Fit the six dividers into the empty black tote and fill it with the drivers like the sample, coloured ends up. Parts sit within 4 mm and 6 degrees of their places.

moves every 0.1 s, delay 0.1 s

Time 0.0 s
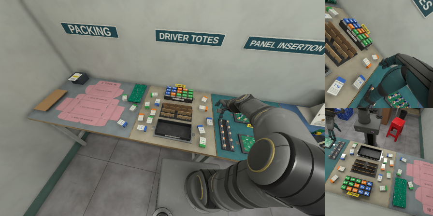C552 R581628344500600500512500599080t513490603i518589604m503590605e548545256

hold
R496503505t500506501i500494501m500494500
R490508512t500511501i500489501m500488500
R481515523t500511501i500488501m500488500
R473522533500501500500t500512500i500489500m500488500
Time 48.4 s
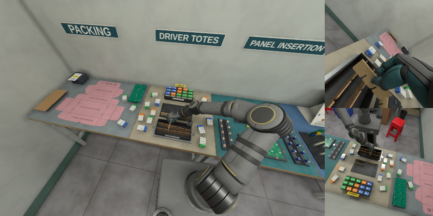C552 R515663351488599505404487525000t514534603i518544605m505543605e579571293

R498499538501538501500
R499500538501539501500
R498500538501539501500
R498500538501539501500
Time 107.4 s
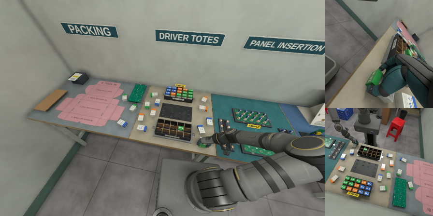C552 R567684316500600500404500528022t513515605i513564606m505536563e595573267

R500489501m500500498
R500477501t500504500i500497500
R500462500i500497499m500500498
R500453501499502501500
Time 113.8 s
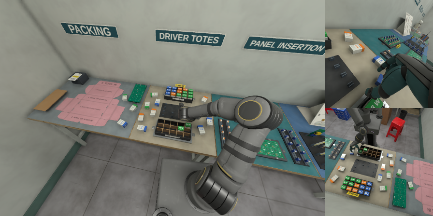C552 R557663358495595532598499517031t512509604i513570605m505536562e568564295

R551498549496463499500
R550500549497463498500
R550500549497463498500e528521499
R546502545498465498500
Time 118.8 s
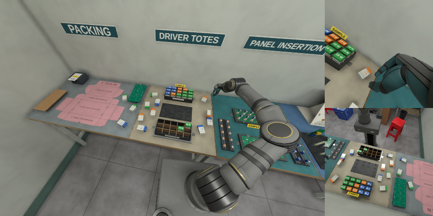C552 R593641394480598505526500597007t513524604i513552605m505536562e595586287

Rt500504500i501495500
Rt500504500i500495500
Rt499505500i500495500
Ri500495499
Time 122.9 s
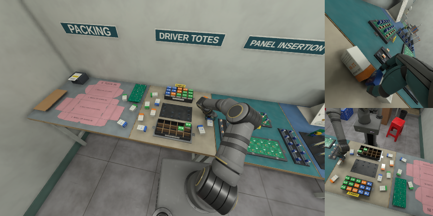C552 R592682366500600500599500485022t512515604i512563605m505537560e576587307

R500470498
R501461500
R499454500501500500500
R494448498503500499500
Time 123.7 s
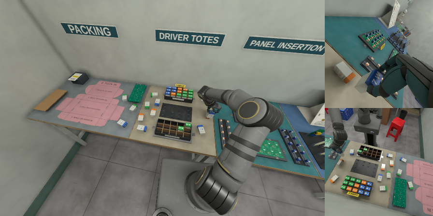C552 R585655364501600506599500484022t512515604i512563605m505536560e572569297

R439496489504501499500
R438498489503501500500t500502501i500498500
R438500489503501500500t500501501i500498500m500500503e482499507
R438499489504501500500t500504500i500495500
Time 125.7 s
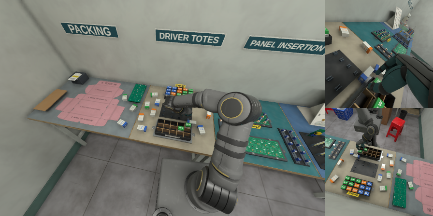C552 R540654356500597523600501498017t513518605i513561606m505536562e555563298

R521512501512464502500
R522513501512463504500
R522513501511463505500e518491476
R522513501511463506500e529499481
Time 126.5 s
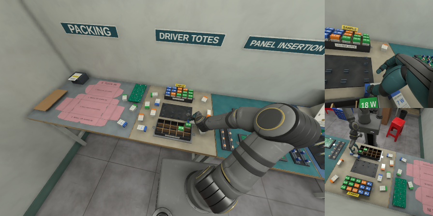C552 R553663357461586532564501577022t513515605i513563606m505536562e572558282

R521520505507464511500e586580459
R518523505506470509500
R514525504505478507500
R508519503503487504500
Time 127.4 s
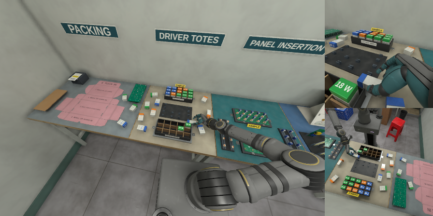C552 R559674358437577513520500598022t513515605i513563606m505536562e606594266

R500504501
R500511502499500501500
R500518502t500502500i500497500
R500522502t500506499i500493499m500500499
R500519501500500500500t500502500i500496500m500501500
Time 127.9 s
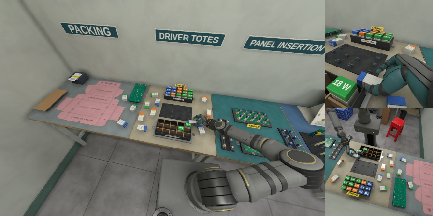C552 R559677359437576513520500598021t513516605i513563606m505536562e606597267

Rt500503499i500496499
R500505499t500501500i500501500m500500501
hold
Rt500503500i500496500
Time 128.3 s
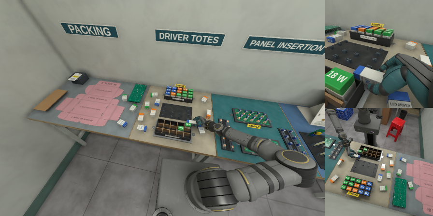C552 R559682359437576513520500598015t513519604i513558605m505537562e607601268

Rt500504500
Ri500495500
Rt500501500i500498500
Rt500505499i501494498m500500498
Rt500508498i501492497m500500497
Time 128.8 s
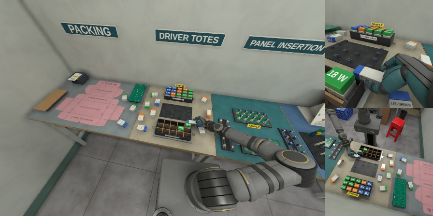C552 R559682359437576513520500598013t513521604i513557606m505536562e607601268

R500499503i501493498
R501497508t500509498i501492498m500500497
R501496512m500500497
R502499513
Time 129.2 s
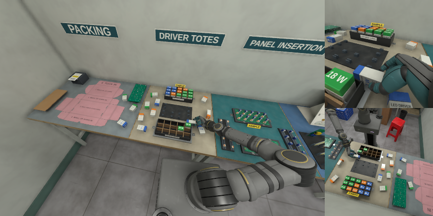C552 R559682359437576513520500598012t513521604i513556605m506537559e607601268

R502502510t501505499i501496499m500500499
R501503507t500501500i500501500m500500502
Rt499501499i500503500m500500502
Rt498502499i499504500
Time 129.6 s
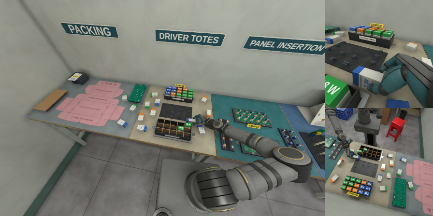C552 R560682363436576512520501598015t514517605i513554605m506536557e606602271

Rt498502499i499504500
Rt499502500i500504501
Rt498501500i500504501
Rt498502500i500503500
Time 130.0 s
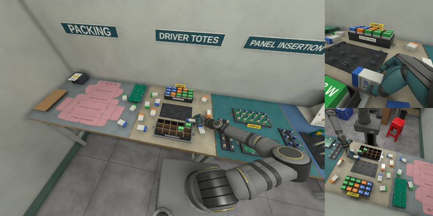C552 R560682363437576512520501598020t514514604i512559605m506537559e606602271

hold
Rt499504500
R500497501t499505499
R500490501
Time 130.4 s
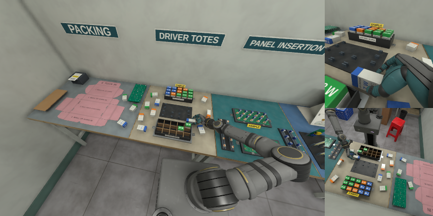C552 R560682363437576512520500598023t513513605i513561605m506537559e606602271

R496483502t499504499i500502500m500500502
R486481503500500498500t499502500
R478484504t500498500m500500503
R476490505500500497500
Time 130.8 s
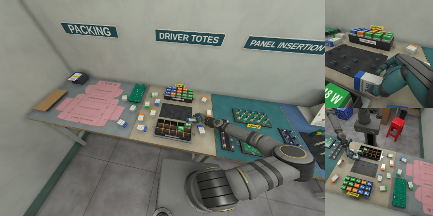C552 R558678364437577513520500598020t512517604i513563605m506536560e605597272

R482495504499500498500i500501500
hold
Rt501499501
hold
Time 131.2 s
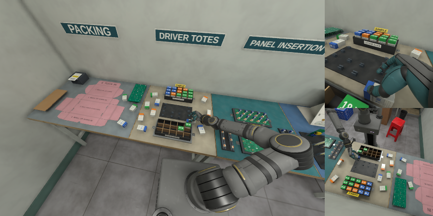C552 R552675365439579512520501598022t512515604i512564605m506536562e601590278

R500499500
hold
R502499500500503499500
R507499501499509496500
R514498502498518493500
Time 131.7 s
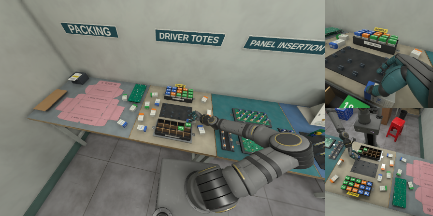C552 R552675365440579513522500598023t513514605i512564605m506536562e601590278

R522497504496527489500
R528495505494534487500
R531493507492538486500
R533492507491540486500e425463530
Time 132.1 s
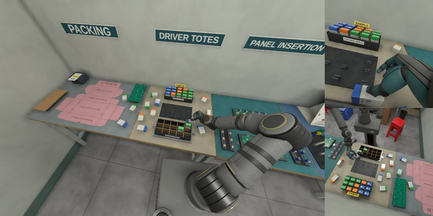C552 R560674366456586525552501586023t513514605i512564605m506536562e588574286

R533492508489540487500
R533492508488540489500
R530492509488538491500
R529493509487537493500e475508519
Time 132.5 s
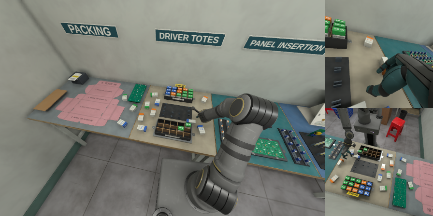C552 R573672369483594528586500552023t513514605i512564605m506536562e563564296

R530495509485538495500e495517520
R531498508484539497500e508527523
R531501508483539499500
R528505507484537500500
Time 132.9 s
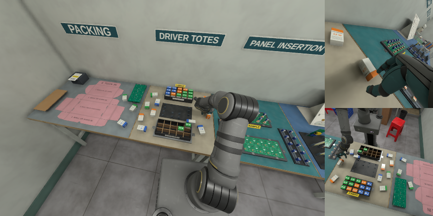C552 R584670372499599516600500508023t513514605i512564605m506536562e558568303

R522511505487531501500
R514514503491523501500
R508511502495513501500
R503505501
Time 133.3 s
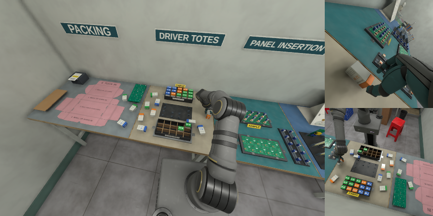C552 R591674373500600500596500473023t513514605i512564605m506536562e562583311

R501501500500501500500
hold
hold
R501507500501499500500
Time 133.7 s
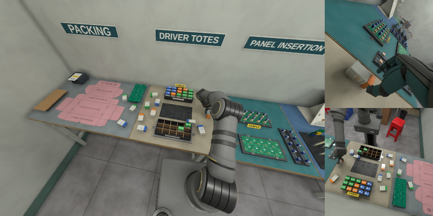C552 R592675373500600500596500471023t513514605i512564605m506536562e562586313

R501515500501498500500t500503500i500498501
R501521499t500505500i500496501
R501521500t500506500i500495500
R501514500t500505500i500493500
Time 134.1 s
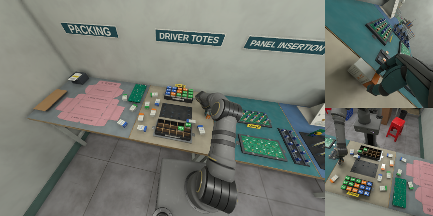C552 R592680373500600501596500472019t513517605i513562606m506536562e562587313

Rt500505500i500493500
Rt500505500i500494500
Rt500501499i500497499
Rt500502499i501497499m500500499
R500498500
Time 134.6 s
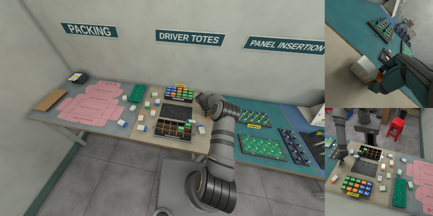C552 R592683373500600501596500472013t513520605i512556606m506536562e562590314

R500488500
R500476500m500500499
R500461500
R500450499500499500500
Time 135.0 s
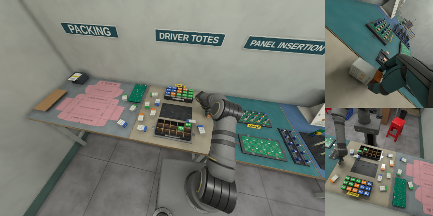C552 R592678373500600501596500472013t513520604i513556606m506537561e562587313

R496442498498495500500
R490441496497489501500
R473454490493479501500
R457469484491469501500
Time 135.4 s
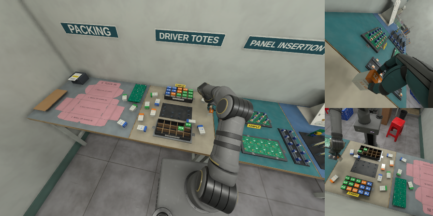C552 R590658372500600499598500480013t513520604i513556606m506537561e562576307

R444485479489463500500
R439493477488460499500
R437498476488460497500
R437499476489460496500
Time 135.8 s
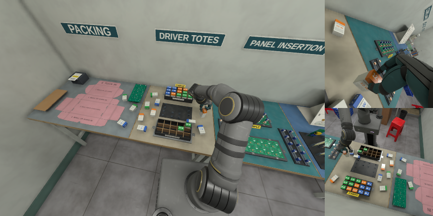C552 R571653365504599486597500524013t513520604i513556606m506537561e556564299

R437499476489461495500
R437499476490461494500
R437499475491460493500
R437499475492460492500
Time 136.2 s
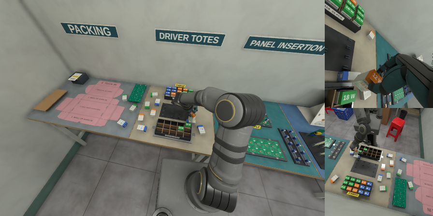C552 R549652356519596479574499567013t513520604i513556606m506537561e549557293

R438499475493461491500
R440499476494463491500
R451500480496470492500
R464500485497477494500
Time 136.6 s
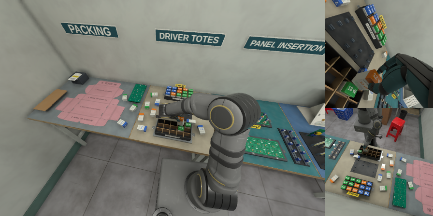C552 R528652348539591486535500594013t513520604i513556606m506537561e543554288

R481500492499487497500
R492499497
hold
hold
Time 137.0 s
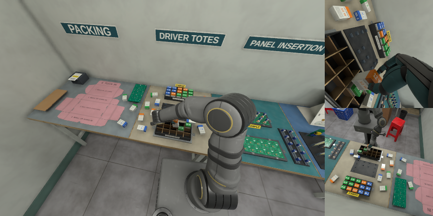C552 R520652345544589491520500598013t513520604i513556606m506537561e540554287

hold
R502500500502501507500t501504499i500496499
R503502499504501513500t501509498i500492498m500500498
R504506499506501518500i500491498m500500497
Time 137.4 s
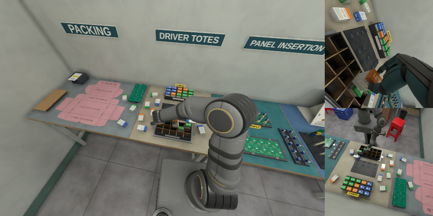C552 R520652345541591492521499598013t513521604i513556605m506537561e540553286

R504513499506501518500i501491498
R503522499504500513500m500500497
R502529499502500507500
R501532499m500500497
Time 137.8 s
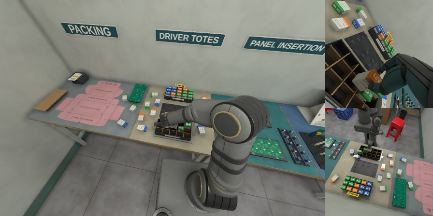C552 R521658345523597498521497598012t513521604i512555605m506537557e542551283

R500532500
R500529500
R501525501t501507499i501494499m500500499
R501516501t500502500i500498500
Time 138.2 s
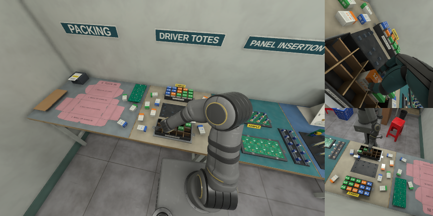C552 R521669345522598498521497598012t513521604i512555605m506537555e542557292

Rt500499500i500501500m500500501
Rt500498500
Rt500498500i500502500
hold
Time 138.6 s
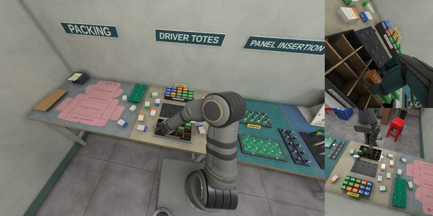C552 R521672345522598498522497598015t513519605i512557606m506537555e541560296

Rt500499500i500501500
Rt499500500i500502500m500500503
Rm500500505
hold
Rt500501500m499500502
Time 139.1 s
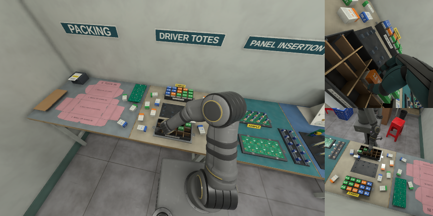C552 R521672345522598498521497598017t513519605i512559606m506536559e541559296

Rm499500502
hold
Rm500500502
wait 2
R503491500500494502500
R506482501500487503500t500498500i500501500
R517479503501476506500t500493500i500507500
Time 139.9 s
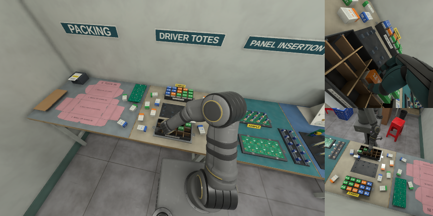C552 R521671345522598498520497598016t513519605i512560606m505536562e542559295

R526484504500469507500t500489500i500510500
R534492503498466508500t500491500i500508499e536489475
R535498502497467507500e551500484
R536501502496467507500e569511489
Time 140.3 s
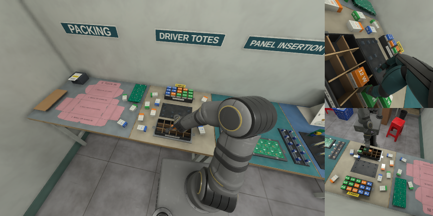C552 R528665347513599505487497599029t513511605i512568606m505536562e549552284

R538502504496466507500i500501500
R541500506496464507500
R543500508496463507500
R545500509495462507500
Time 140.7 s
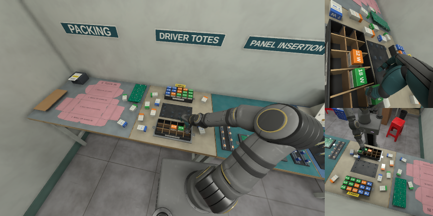C552 R539666347503600502449500586032t513509605i512570605m505536562e575559280

R545501508494461506500
R544502507492461505500
R542503506491461504500
R540506506491461503500
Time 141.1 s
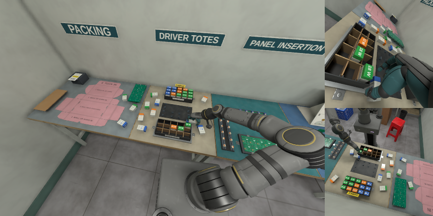C552 R555666350496600496416499553032t513508605i512570605m505536562e596578276

R537512506491461502500
R531519505491464501500
R521525503492471500500
R511525502494480499500
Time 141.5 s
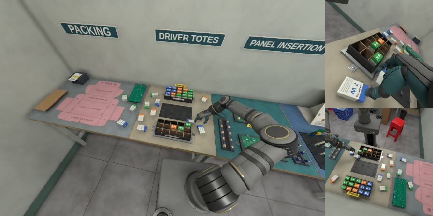C552 R568670351498599484400499510032t513508605i512570605m505536562e597593288

R504516501497489499500
R501507500
hold
hold
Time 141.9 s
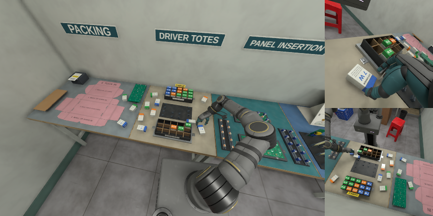C552 R571676352501598479400499491032t513508605i512570605m505536562e594600295

hold
R499507502500500499500
R499516503t500503500i500497500
R499522502t500502500
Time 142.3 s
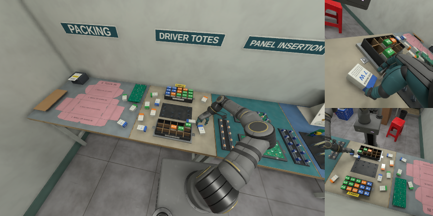C552 R571678352502598479400500491032t513508605i512570605m505536562e594600296

R500521501t500503500i500497500m500500499
R500514500t500504500i500497500m500500501
Rt500503500i500497500m500500499
Rt500501500i500498500m500500501
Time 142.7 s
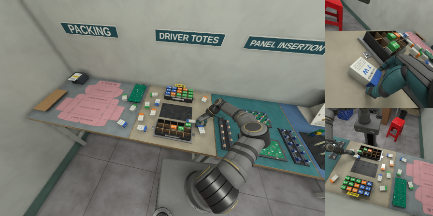C552 R571684352502598479400500491027t513512605i513566605m505536562e593604297

Rt500502500i500497500m500500499
Rt500503500m500500499
Rt500504500i500496500m500500501
Rt500505500i500495500m500500501
Rt500502500i500498500
Ri501498500m500500498
R500498500t500502499
R500488500t500504499i500496499m500500498
